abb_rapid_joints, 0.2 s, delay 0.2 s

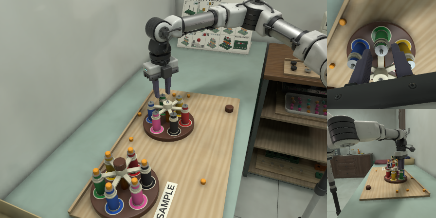R joints 39 102 -89 95 -78 90 -91, 764 85 113, 0 0 -100, -54 -84 0, 34. Torso joints 523. Base. Camera 406 742 576, 39 -71 -58, -89 -45 -5
MoveAbsJ [39.2,101.7,-88.5,95.2,-78.0,90.4,-91.4], vmax, fine, tool0;
g_MoveTo 33.8;
Set_torso [522.9];
Set_base [0.0,0.0,0.0];

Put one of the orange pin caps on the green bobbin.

MoveAbsJ [44.3,102.8,-86.6,93.8,-76.8,92.6,-97.4], vmax, fine, tool0;
g_MoveTo 27.7;
Set_base [0.1,0.1,0.0];
